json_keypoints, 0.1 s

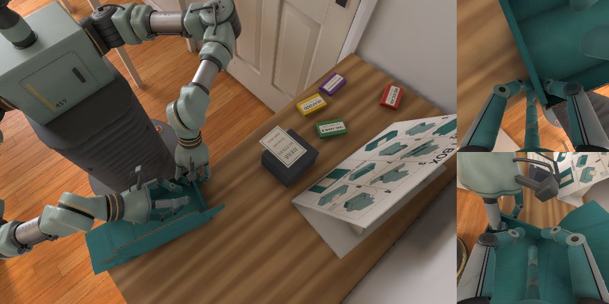R 590 55 111, 27 75 -61, 94 -35 -1, 32, tips 0 -24 146, 21 13 146, -21 12 147. L 544 124 30, 23 -27 -93, -12 -96 24, 5, tips 0 17 146, 7 -3 145, -4 -5 145. Base. Camera 854 57 804, -37 23 -90, 65 76 -7
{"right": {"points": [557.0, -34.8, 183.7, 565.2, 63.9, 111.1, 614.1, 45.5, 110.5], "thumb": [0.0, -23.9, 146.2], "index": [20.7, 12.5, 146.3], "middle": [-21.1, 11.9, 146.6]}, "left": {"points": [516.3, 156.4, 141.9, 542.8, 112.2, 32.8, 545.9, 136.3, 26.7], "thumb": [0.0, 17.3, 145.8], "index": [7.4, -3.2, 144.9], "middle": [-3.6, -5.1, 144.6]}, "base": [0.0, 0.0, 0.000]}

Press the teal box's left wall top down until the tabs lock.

{"right": {"points": [565.4, -20.7, 181.1, 579.3, 77.2, 109.5, 620.7, 61.2, 109.5], "thumb": [0.0, -19.9, 146.2], "index": [16.7, 9.5, 146.3], "middle": [-17.1, 9.9, 146.6]}, "left": {"points": [516.4, 156.4, 141.3, 543.2, 114.5, 31.7, 545.7, 133.7, 26.7], "thumb": [0.0, 8.2, 141.7], "index": [-3.6, 2.5, 138.5], "middle": [5.3, 2.5, 137.7]}}
